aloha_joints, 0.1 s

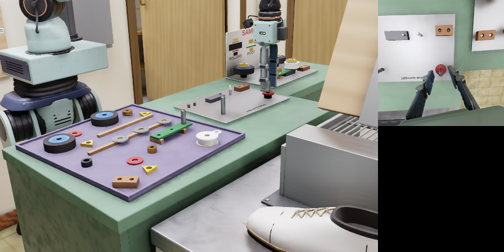R joints -38 63 -3 49 3 67 23, 578 399 57, 1 0 -100, -20 98 0, 44. Torso joints 428. Base. Camera 1318 -659 417, -67 65 -36, 71 71 -4
[-0.655, 1.101, -0.058, 0.852, 0.053, 1.178, 0.405, 0.32, 0.428, 0.000, 0.000, 0.000]

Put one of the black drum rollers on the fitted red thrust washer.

[-0.644, 0.991, -0.058, 0.967, 0.050, 1.172, 0.390, 0.32, 0.428, 0.000, 0.000, 0.000]
